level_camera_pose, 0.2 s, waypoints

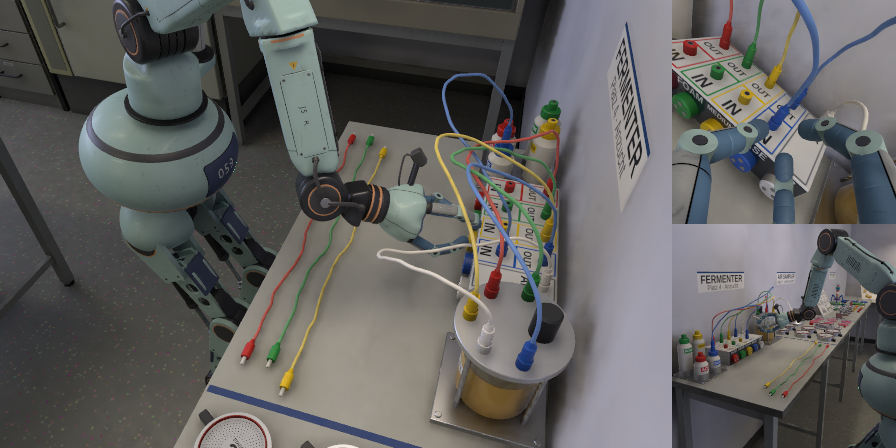R 207 617 639, 93 35 5, 5 0 -100, 30, tips 0 -24 146, 20 12 146, -20 11 146. Base. Camera 756, -1 69 72, 100 1 0
R552654410593535505505500400030t500500500i500500500m500500500 B500500500

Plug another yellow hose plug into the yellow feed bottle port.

R542652428582556487471520406030i499499500
